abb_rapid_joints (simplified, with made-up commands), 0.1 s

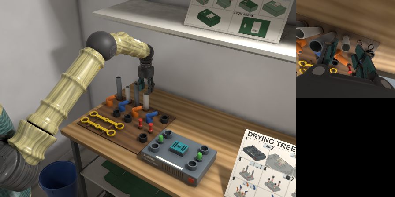R joints 124 1 13 64 -13 -62 13, 948 -131 158, 0 0 -100, 0 -100 0, 52. Torso joints 595. Camera -210 -933 988, 70 47 -54, 56 -83 0
MoveAbsJ [124.3,1.1,13.2,64.3,-12.8,-61.6,12.8], v10, fine, tool0;
g_MoveTo 51.5;
Set_torso [595.2];

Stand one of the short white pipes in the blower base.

MoveAbsJ [124.0,1.1,13.2,64.5,-12.8,-61.0,12.8], v20, fine, tool0;
